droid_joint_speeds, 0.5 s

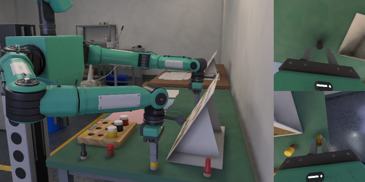R joints 78 48 -85 92 -99 85 -136, 630 -293 845, 0 0 -100, 0 -100 0, 15. L joints 79 36 -79 68 80 -91 31, 731 296 878, 0 0 -100, -1 -100 0, 51. Torso joints 586. Base. Camera 803 -1066 1250, -28 94 -22, 96 28 -2

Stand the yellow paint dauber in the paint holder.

[0.07, 0.02, 0.04, 0.04, 0.05, 0.09, 0.02, 0.91, 0.00, 0.00, 0.00, 0.00, 0.00, 0.00, 0.00, 0.45, 0.000, 0.000, 0.000, 0.000]
